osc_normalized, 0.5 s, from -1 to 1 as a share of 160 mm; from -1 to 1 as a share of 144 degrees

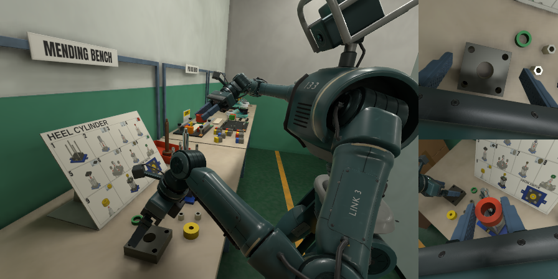R 450 -24 294, 59 58 -56, 70 -71 1, 39. L 488 299 68, 50 -1 -87, 0 -100 0, 107. Base. Camera 255 674 430, 22 -93 -30, -97 -24 5

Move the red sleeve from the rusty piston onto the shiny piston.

[-0.014, 0.047, 0.002, 0.000, 0.000, 0.000, 0.38, 0.000, 0.000, 0.000, 0.000, 0.000, 0.000, -0.95, 0.000, 0.000, 0.000]
